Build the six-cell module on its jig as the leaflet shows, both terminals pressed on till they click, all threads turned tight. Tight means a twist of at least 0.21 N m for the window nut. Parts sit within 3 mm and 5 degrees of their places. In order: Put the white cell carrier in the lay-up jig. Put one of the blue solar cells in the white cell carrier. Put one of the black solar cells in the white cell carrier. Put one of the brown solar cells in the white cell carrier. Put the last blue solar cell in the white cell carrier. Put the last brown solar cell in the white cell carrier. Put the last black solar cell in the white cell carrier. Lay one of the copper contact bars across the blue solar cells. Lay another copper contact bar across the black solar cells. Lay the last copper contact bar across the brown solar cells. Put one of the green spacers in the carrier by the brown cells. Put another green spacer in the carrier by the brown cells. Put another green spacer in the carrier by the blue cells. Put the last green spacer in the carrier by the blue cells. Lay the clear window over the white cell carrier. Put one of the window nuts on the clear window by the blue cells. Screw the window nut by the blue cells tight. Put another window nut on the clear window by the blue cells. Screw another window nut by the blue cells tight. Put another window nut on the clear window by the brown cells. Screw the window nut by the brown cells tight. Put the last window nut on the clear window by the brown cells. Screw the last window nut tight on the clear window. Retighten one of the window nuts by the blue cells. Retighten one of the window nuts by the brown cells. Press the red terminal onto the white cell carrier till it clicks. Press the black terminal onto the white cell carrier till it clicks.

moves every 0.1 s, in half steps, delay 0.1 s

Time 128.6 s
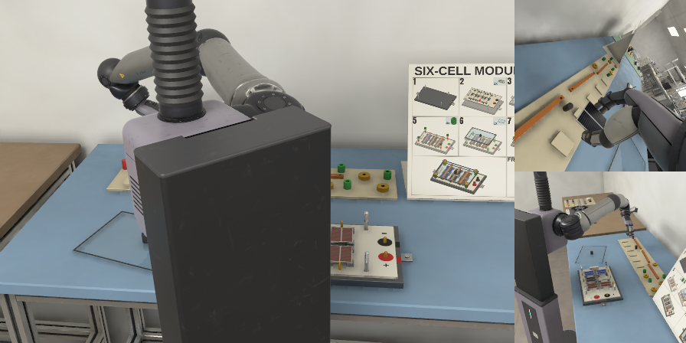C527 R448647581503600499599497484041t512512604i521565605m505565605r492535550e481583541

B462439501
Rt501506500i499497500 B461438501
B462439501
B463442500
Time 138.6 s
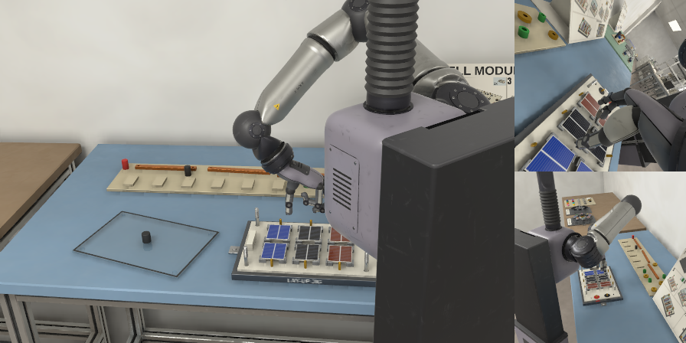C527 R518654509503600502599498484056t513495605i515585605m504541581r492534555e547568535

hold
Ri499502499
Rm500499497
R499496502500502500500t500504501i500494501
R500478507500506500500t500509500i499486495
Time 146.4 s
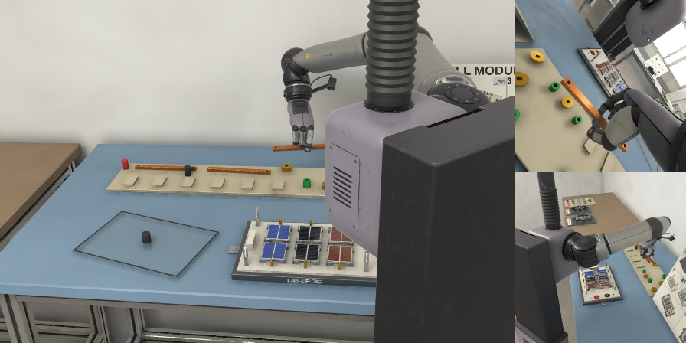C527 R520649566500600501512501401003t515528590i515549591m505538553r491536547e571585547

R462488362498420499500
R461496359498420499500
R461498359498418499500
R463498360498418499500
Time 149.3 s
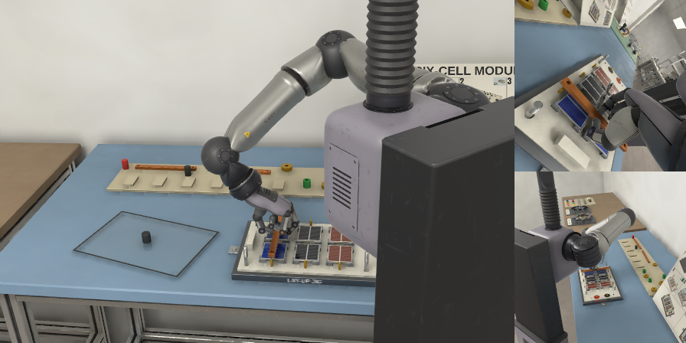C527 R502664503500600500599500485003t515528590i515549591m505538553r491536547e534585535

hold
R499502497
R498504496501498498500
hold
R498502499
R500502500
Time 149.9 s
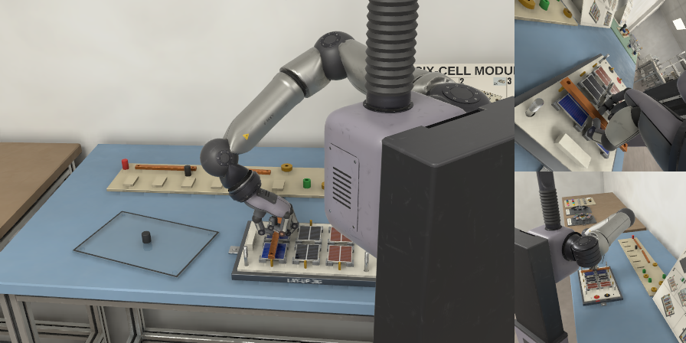C527 R502665503501600500599500486003t515528590i515549591m505538553r491536547e533585534

R500504500
R501504498
R501506498
R501506498
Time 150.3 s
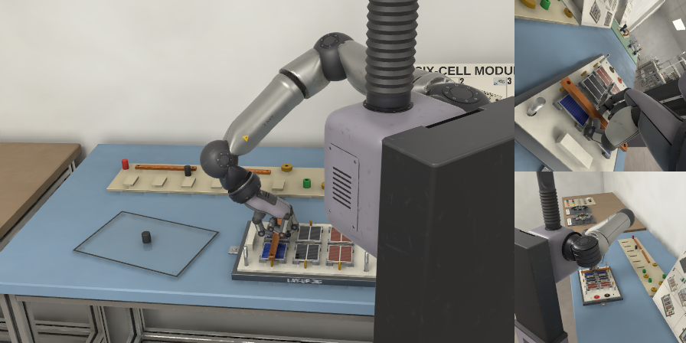C527 R502666503501600500599499486003t515528590i515549591m505538553r491536547e533586534

R501508498
hold
hold
hold
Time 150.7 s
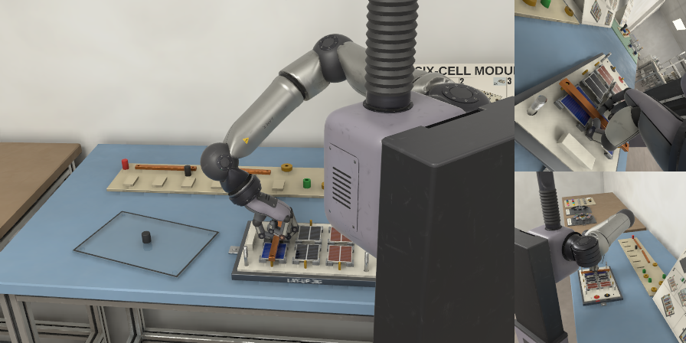C527 R502667503501600500599499486003t515528590i515549591m505538553r491536547e533587534

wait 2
R499502497504500501500
R499504497507502500500
R499506497
R501504498506500499500
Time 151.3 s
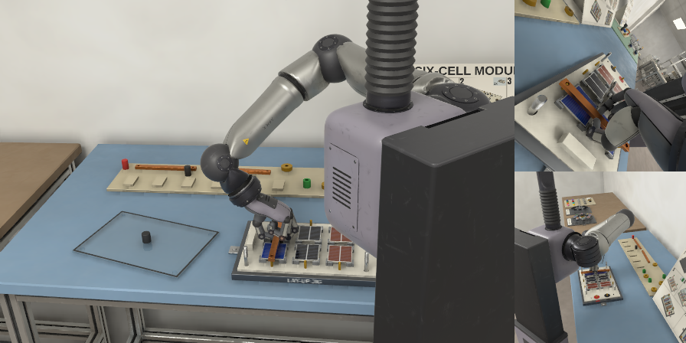C527 R502667503501600502599500485003t515528590i515549591m505538553r491536547e532587534

R501500498
hold
hold
Rt500502499i500498499
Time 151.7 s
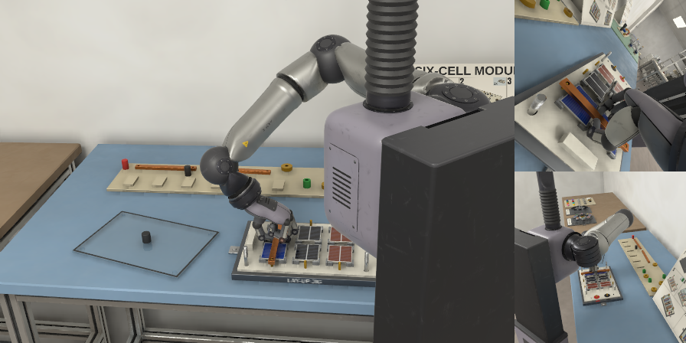C527 R502668503501600504599500486003t515528590i515549591m505538553r491536547e532587533

Rt499500500i500499500
Rt500498500i500502500
Rt500497500i500503500
Rt500496501i499504500
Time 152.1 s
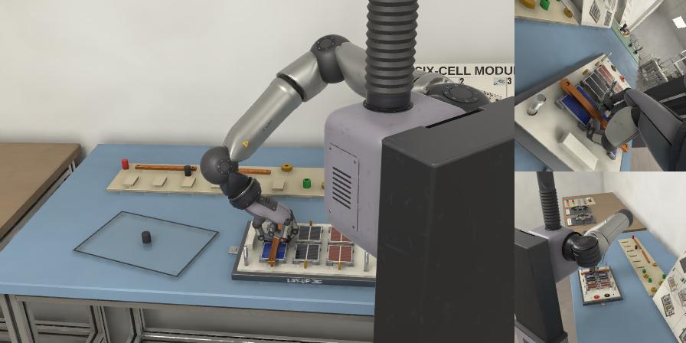C527 R502668503501600504599500486007t515525590i515551591m505538553r491536547e532586533

Rt500495500i499506500m500499502r500499502
Rt500497500m500499505r500499504
Rm500499506r501498505
Rm500500506r500499505
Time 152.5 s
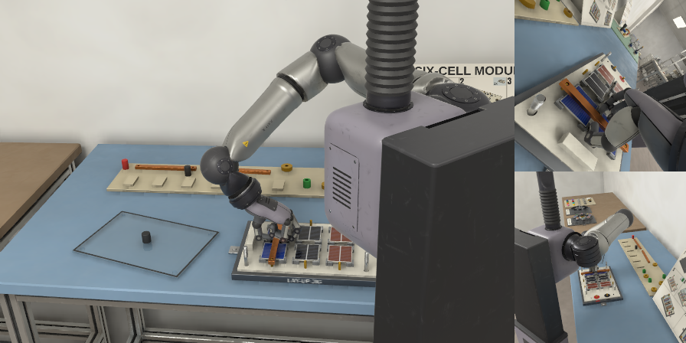C527 R502668503501600504599500486012t515522590i514556591m505537557r491534551e532586533

Rm500500504r500499504
Rm500500503
hold
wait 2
R499474497r500500501
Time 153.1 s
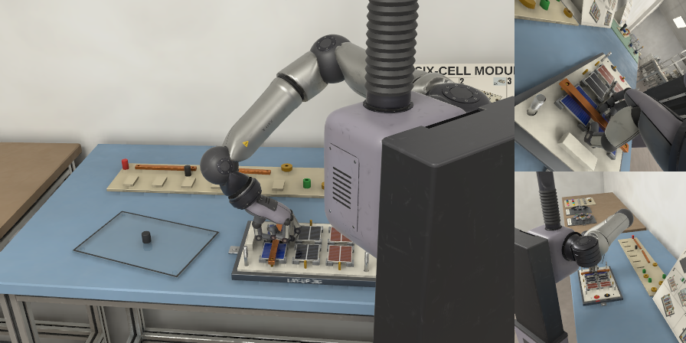C527 R502668503501600504599500486012t515522590i514557591m505537562r491533555e532586533

R499444502500498500500
R493406524500488500500
R488386552500474500500
R476402598499452502500
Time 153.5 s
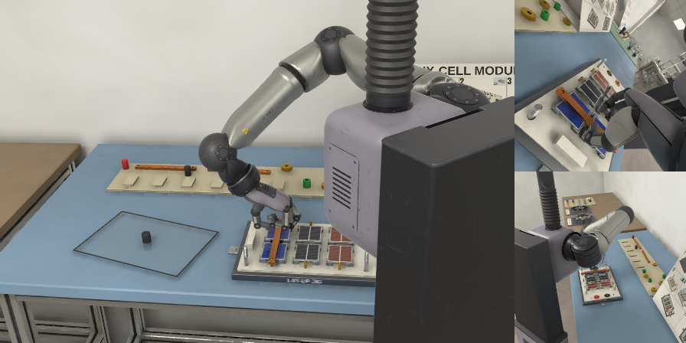C527 R501657506500600504600500490012t515522590i514557591m505537562r491533556e535580534

R469432636497432501500e527448497
R461464665498418499500e521464498
R458482680499410497500
R457492685499406497500
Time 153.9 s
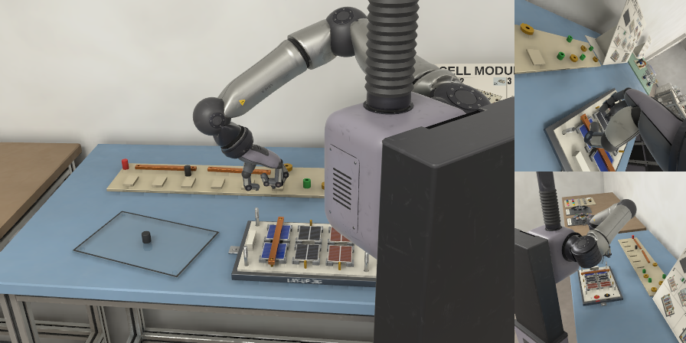C527 R496648529499600502596501529012t515522590i514557591m505537562r491533556e539573534

R458496687499406497500
R458498687501406498500
R458500687501406498500
R456502686501406498500
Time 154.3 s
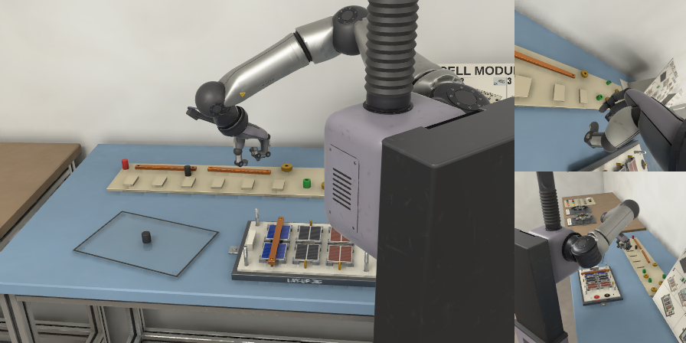C527 R489648557499600500570501571012t515522590i514557591m505537562r491533556e542575536

R457508682501406498500
R463540662501418498500
R469574632503432499500
R482596585503456499500
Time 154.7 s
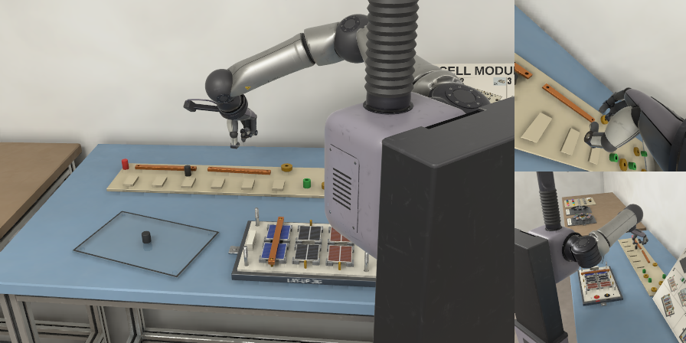C527 R483652584500600499533501595012t515522590i514557591m505537562r491533556e544582539

R489596544
R496568517
R499540502
R499514497502498501500
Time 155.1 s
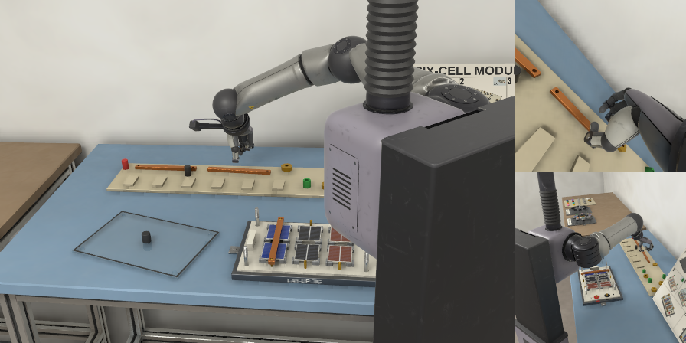C527 R482664590501600499523500597012t515522590i514557591m505537562r491533556e542590540

hold
hold
R499500497
hold
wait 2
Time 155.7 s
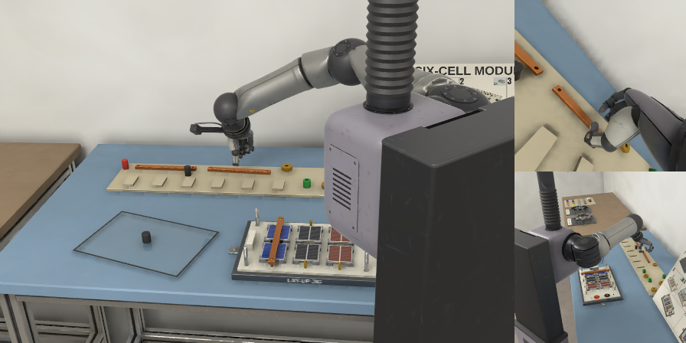C527 R482665589500600500522500598012t515522590i514557591m505537562r491533556e542591540

R498510499
R498522499
R497534501
R500540500
R500534500502502501500
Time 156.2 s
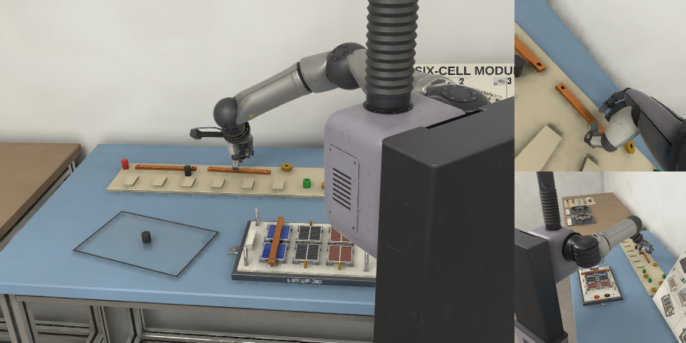C527 R482669590500600500522500598012t515522590i514557591m505537562r491533556e540594540

R499528497
hold
R499508497
hold
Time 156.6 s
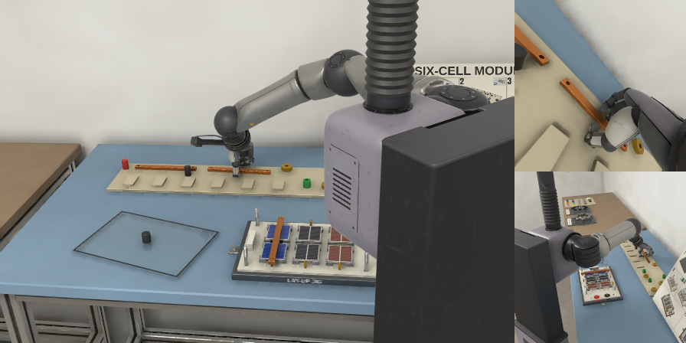C527 R482673590500600501523500597012t515522590i514557591m505537562r491533556e540596539

Ri500500501
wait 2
R499502497t500505500i500496501
hold
Ri501495500
Ri501495500
